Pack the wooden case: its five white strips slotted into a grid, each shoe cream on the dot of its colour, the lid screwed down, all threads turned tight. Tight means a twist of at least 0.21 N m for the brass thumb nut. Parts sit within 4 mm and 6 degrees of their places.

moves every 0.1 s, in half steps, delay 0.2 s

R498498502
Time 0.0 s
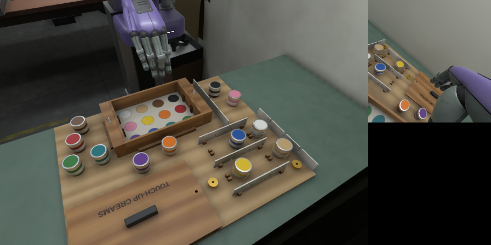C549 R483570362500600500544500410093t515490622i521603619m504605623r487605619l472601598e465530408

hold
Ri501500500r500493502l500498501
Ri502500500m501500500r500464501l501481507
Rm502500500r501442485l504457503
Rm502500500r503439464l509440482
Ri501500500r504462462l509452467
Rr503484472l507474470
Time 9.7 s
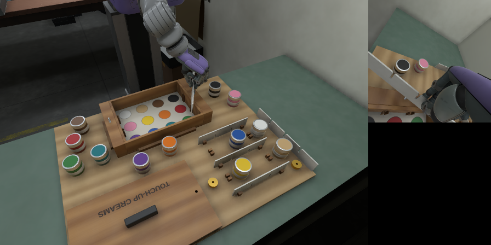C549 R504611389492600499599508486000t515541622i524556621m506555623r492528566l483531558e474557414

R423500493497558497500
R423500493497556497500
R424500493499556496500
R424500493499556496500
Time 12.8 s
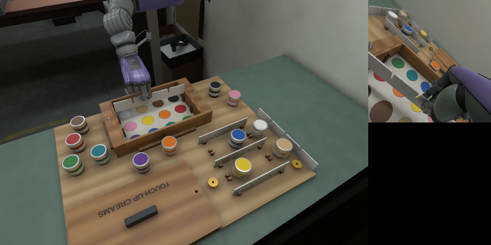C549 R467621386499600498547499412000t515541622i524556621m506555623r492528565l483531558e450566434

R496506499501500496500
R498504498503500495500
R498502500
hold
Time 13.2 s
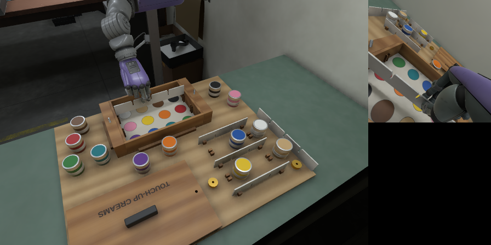C549 R466622385502600500547499412000t515541622i524556621m506555623r492528565l483531558e449567433

hold
hold
R500510500
R500520500t500507497r500501498
R498524500
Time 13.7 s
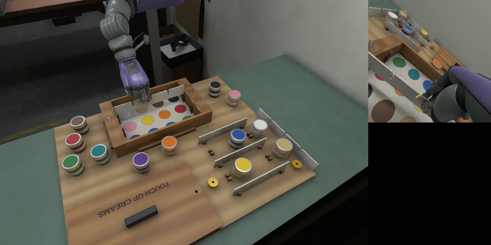C549 R466623385502600500547499411000t515541622i524556621m506555623r492528565l483531558e449568433

R498520500498500498500
R500510500
R500504500500500500500
hold
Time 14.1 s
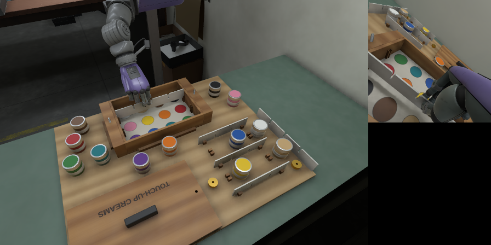C549 R466628385503600499546498411000t515541622i524555621m506555623r492529565l483531557e448572433

R498498502
R498498502
hold
R500506500t501512495i499494498m500493497
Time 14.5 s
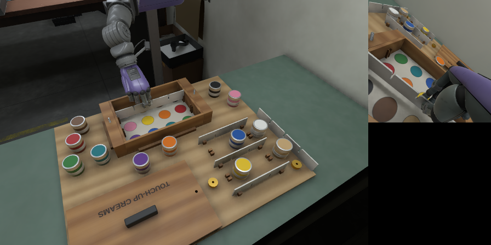C549 R466628385503600500547499412000t515541622i524555621m506555623r492529565l483531557e448572433

R500516500t502518492i498492497m499490495
R500520500l501500500
R498518500t502518492i498492497
R498512502t501509497i499496499m500495498r500500499
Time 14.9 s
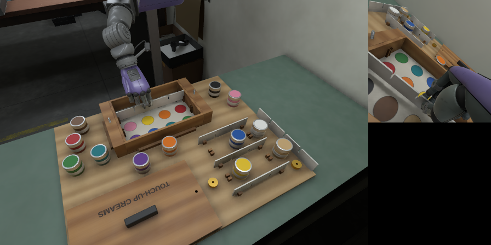C549 R466630385503600500547499412000t515541622i523555621m506554622r492529565l483531557e449574432

R500506502t500499500i501500500m501500500r500500501l500500501
Rm501501500r500500501
Rt500499500i500501500r499500500
Rm500501499r500500499
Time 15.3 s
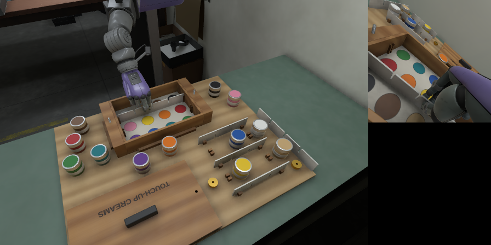C549 R466633385503600500547499412000t515540622i524556621m506555623r492529565l483531557e449576432

Rt500499500i500502501m500501500
R498500500t500496500i500504501m500505500
Rm500504500
R500486500t500496500r500500503l500500503
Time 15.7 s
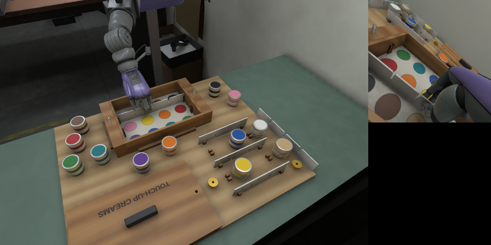C549 R466633385503600500547499412003t515539622i524558622m506557622r492529566l483531558e449576432

R500462500m500501500r500499505l500500505
R512438499500506500500r500499506l500501508
R532420495500518500500r499500505l500500504
R562432492500534500500l500500506
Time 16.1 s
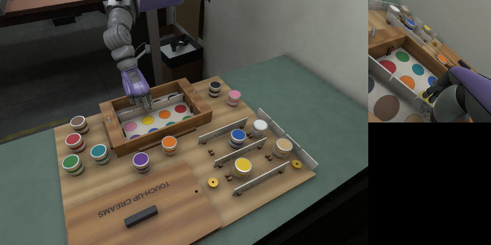C549 R466628385503600500546499411011t514535622i524560622m506560622r492528569l482531561e450570433

R591464487500550500500i500501500r500501503l500501506
R609490483500560500500
R612498480500562500500r500501502l500501502
R612500480500562500500r499501501l500501502
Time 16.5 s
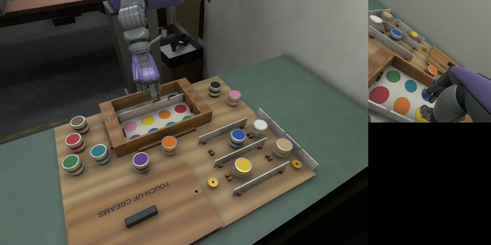C549 R482617383502600500519500402011t515535622i524561623m506560622r492529575l482531568e471563434

R611500481500562500500r499501501
R611500483500564500500r500501501
R611498483500564500500r500501501
R611498481500562500500
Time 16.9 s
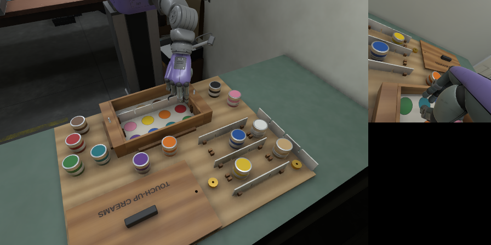C549 R506617379501600500473500404011t515534622i524561623m506560622r491530577l481532570e503563428

R611500481500562500500
R611502481502562500500
R607500482502560500500
R591498485502552500500
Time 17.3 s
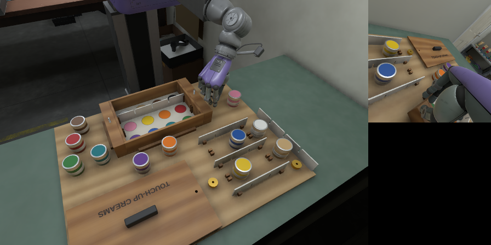C549 R531617374500600499432499427011t515534622i524561623m506560622r491531578l482532570e536564416

R567498489500540500500
R539498493500524500500
R516498498
hold
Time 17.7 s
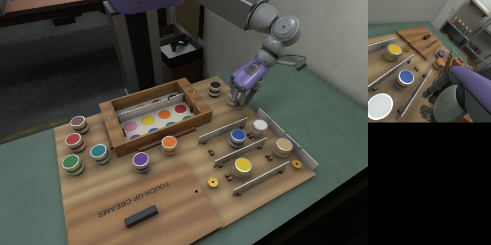C549 R549617371499600499411499455011t515534622i524561623m506560622r491531578l482532570e557564406

hold
hold
hold
hold
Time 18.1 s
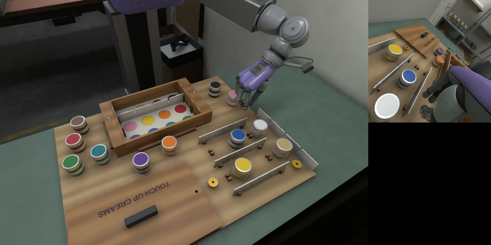C549 R550617371500600500410499457011t515534622i524561623m506560622r491531578l482532570e557564406

R494496499
hold
hold
hold
B503503500
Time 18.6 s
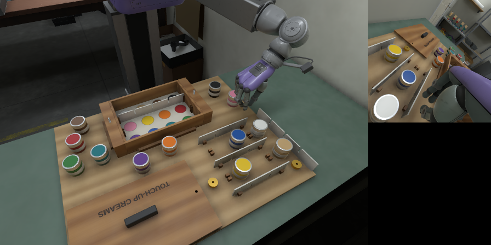C549 R550617371500600500410500457011t515534622i524561623m506560622r491531578l482532570e557564405

B512510500
B524520500
B534528500
B539532500
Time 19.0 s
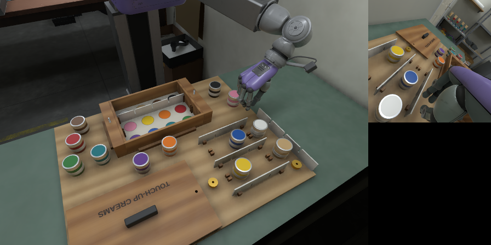C549 R555617368500600499410500457011t515534622i524561623m506560622r491531578l482532570e563564403

B538532500
B531527500
B521518500
R493494504
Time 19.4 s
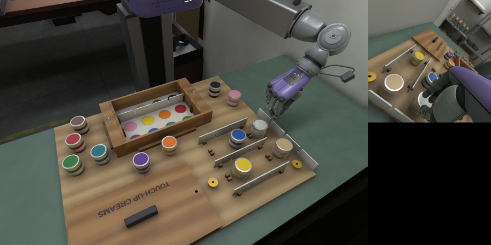C549 R576618359499600500410499457011t515534622i524561623m506560622r491531578l482532570e582564394

hold
hold
hold
hold
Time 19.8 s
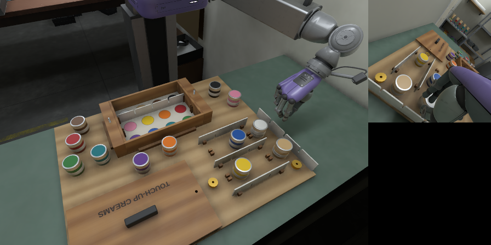C549 R577617359500600500410500457011t515534622i524561623m506560622r491531578l482532570e584564393

hold
hold
hold
R500520500
R502544500
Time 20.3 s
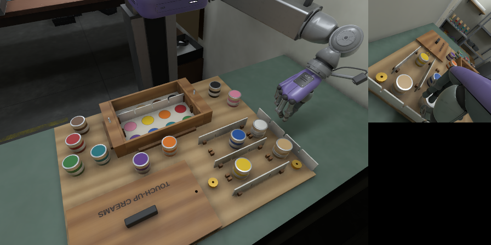C549 R578617359500600500410499457011t515534622i524561623m506560622r491531578l482532570e585564393

R500556500
R498558500
R498548500
R498538500t500502500i500498500m500499501
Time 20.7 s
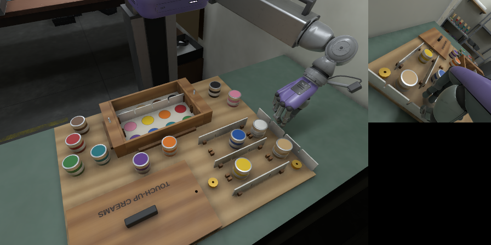C549 R578627358500600500410499457011t515534622i524561623m506560622r491531578l482532570e585574393

R498520500t500505500i500495499m500496500
Rm500495500
Rt500505500i500496499m500495500
Rt500505500i500496499m500495500
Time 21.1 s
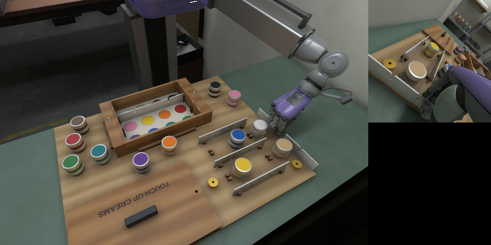C549 R578634358500600500410499457006t515537622i524558622m506558623r491531578l482532570e585579393

Rt500502500i500496499m500495500
Ri500501500m500499499
Rt501506497i499499500m499497498r500500498l501500499
Rt502511495i499498499m499496497r500499496l501499496
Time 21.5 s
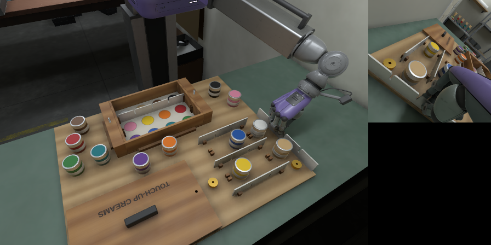C549 R578634358500600500410499457000t514539623i524554621m507554624r491531578l482532570e585579393

Rt501509496i499496499l502499496
R498494500r500499496l502499496
R498474500r500499496l502500496
R496450501r500499496l501499496
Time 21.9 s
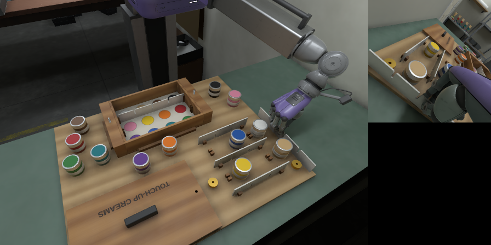C549 R578634358500600500410499457000t515541622i523556621m506554623r492530575l483531567e585579393

R496422501r500499496l501499496
R492406502500498500500r500499496l501499496
R464416506500486500500
R432440509500472500500m500496499r500499496
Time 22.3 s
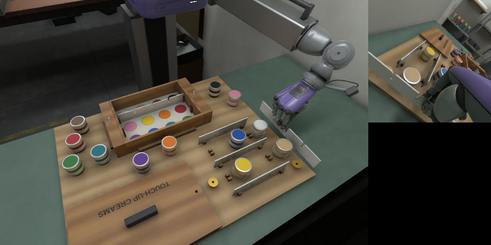C549 R578622358500600500410500456000t515540622i523555621m506554623r492529571l484530561e585566393

R408468511500462500500
R396488512500456500500r500500496l500501499
R392498512500454500500
R390500513500456500500
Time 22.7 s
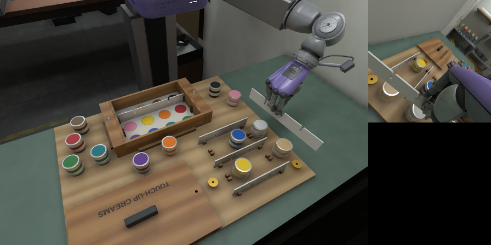C549 R563611360500600500422500438000t515540622i523555621m506554623r492528568l484530559e564559402

R392500512500456500500
R392500512498454500500
R390498513498454500500t500508497r500500497
R392498512500456500500
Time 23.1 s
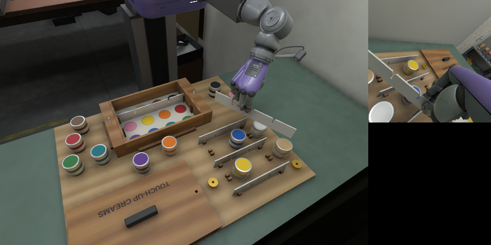C549 R540611363500600500448500415000t515540622i523555621m506554623r492529566l483531557e535559411

R392500512500456500500
R392500512500454500500
R392498512500454500500
R392498512498454500500
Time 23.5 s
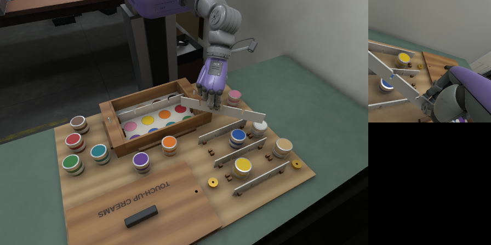C549 R517612365500600500479500402000t514540622i523555621m506554623r492529565l483531557e508558417

R394500512498456500500
R392500512500456502500
R394500512500454502500
R402500512500456500500
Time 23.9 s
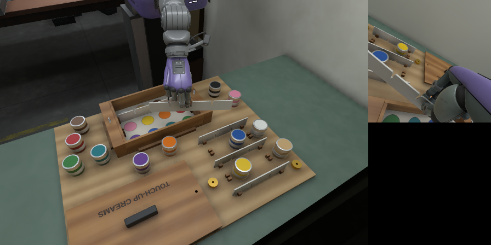C549 R494612368500600500513500401000t514540622i523555621m506554623r492529565l483531557e481558420

R424500509500466500500
R448500506500476502500
R472500504500488502500
hold
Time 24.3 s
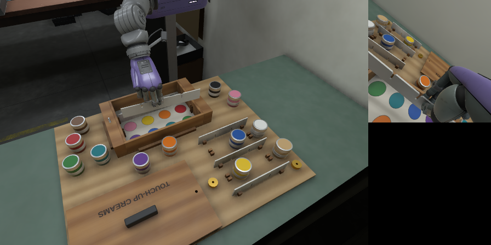C549 R475612370500600500540500408000t514540622i523555621m506554623r492529565l483531557e462559419

hold
hold
hold
R500498500
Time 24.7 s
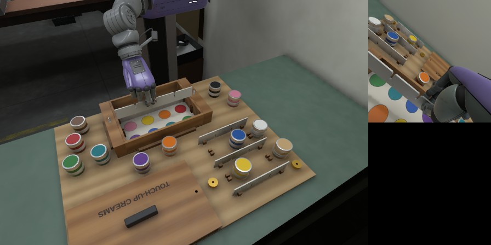C549 R473612371500600500543500410000t514540622i523555621m506554623r492529565l483531557e461559419

R502498500
Rm500495497
hold
R500500502
hold
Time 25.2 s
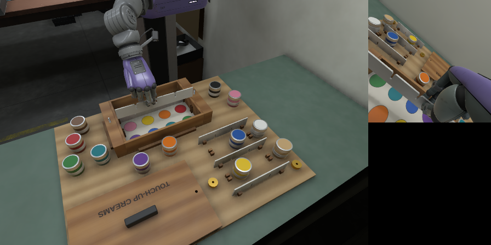C549 R473612370500600500543500410000t514540622i523555621m507554623r492529565l483531557e462559419

hold
R500508500498496500500
R500518502496494501500
R500522502496496501500
R500518502496496501500
